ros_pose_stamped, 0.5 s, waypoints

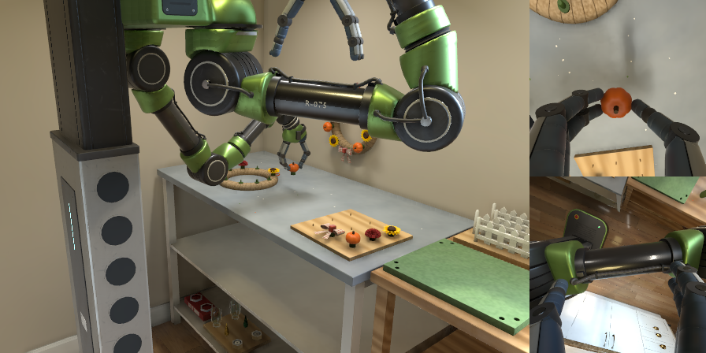R 173 -375 1350, 0 1 -100, 48 -88 -1, 126, tips 0 -75 146, 12 74 147, -12 74 147. L 650 261 922, 0 0 -100, 96 -29 0, 34, tips 0 26 146, 12 -26 147, -12 -25 147. Base. Camera -362 -985 1371, 55 78 -30, 82 -58 1
right_pose: {position: {x: 0.1728, y: -0.3747, z: 1.3503}, orientation: {x: -0.969, y: -0.247, z: 0.001, w: 0.006}}
right_gripper: {position: 0.1261}
right_thumb: {thumb_x: 0.0000, thumb_y: -0.0749, thumb_z: 0.1456}
right_index: {index_x: 0.0115, index_y: 0.0736, index_z: 0.1467}
right_middle: {middle_x: -0.0115, middle_y: 0.0736, middle_z: 0.1467}
left_pose: {position: {x: 0.6496, y: 0.2610, z: 0.9219}, orientation: {x: 0.802, y: 0.598, z: -0.002, w: 0.001}}
left_gripper: {position: 0.0343}
left_thumb: {thumb_x: 0.0000, thumb_y: 0.0256, thumb_z: 0.1456}
left_index: {index_x: 0.0115, index_y: -0.0263, index_z: 0.1468}
left_middle: {middle_x: -0.0115, middle_y: -0.0253, middle_z: 0.1468}
base: {forward: 0.0000, left: 0.0000, turn_left: 0.000}

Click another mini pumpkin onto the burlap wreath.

right_pose: {position: {x: 0.1729, y: -0.3743, z: 1.3504}, orientation: {x: -0.969, y: -0.247, z: 0.002, w: 0.005}}
left_pose: {position: {x: 0.6855, y: 0.4837, z: 0.9224}, orientation: {x: 0.686, y: 0.727, z: 0.003, w: 0.000}}
left_gripper: {position: 0.0196}
left_thumb: {thumb_x: 0.0000, thumb_y: 0.0196, thumb_z: 0.1442}
left_index: {index_x: 0.0115, index_y: -0.0206, index_z: 0.1457}
left_middle: {middle_x: -0.0115, middle_y: -0.0206, middle_z: 0.1458}
base: {forward: -0.0001, left: -0.0001, turn_left: 0.000}
